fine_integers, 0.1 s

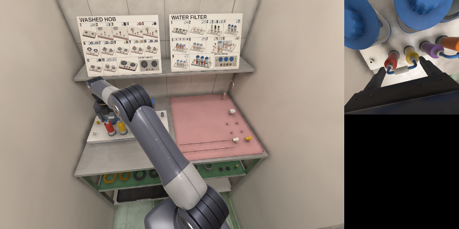R 652 194 166, 0 0 -100, -32 -95 0, 94. Base. Camera 16 119 738, 64 -30 -70, -43 -90 0
65161,19369,16595,30989,-5010,57,9393,0,0,0

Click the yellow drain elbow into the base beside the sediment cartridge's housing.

65219,19371,18196,30989,-5010,58,9393,-8,-17,0
